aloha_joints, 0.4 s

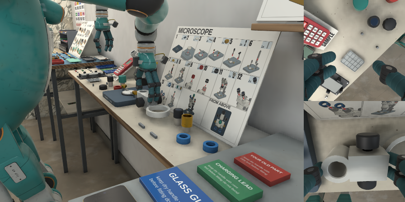R joints 69 54 -74 105 -105 79 -23, 416 -174 61, -1 0 -100, 0 -100 0, 84, tips 0 -51 146, 12 51 147, -12 50 147. L joints 77 76 -72 109 -88 81 -94, 428 292 174, -1 0 -100, -80 -60 1, 54, tips 0 36 146, 12 -35 146, -12 -35 147. Torso joints 486. Base. Camera 34 -898 305, 46 83 -31, 87 -49 0
[1.344, 1.326, -1.259, 1.896, -1.532, 1.413, -1.640, 0.43, 0.000, 0.036, 0.146, 0.012, -0.035, 0.146, -0.012, -0.035, 0.147, 1.196, 0.935, -1.284, 1.836, -1.824, 1.387, -0.410, 0.67, 0.000, -0.051, 0.146, 0.012, 0.051, 0.147, -0.012, 0.050, 0.147, 0.486, 0.000, 0.000, 0.000]

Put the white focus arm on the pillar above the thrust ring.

[1.342, 1.325, -1.260, 1.895, -1.532, 1.413, -1.640, 0.43, 0.000, 0.036, 0.145, 0.012, -0.035, 0.146, -0.012, -0.035, 0.147, 1.233, 0.959, -1.256, 1.869, -1.777, 1.432, -0.401, 0.55, 0.000, -0.016, 0.140, 0.012, 0.023, 0.144, -0.012, 0.023, 0.144, 0.487, 0.000, 0.000, 0.000]
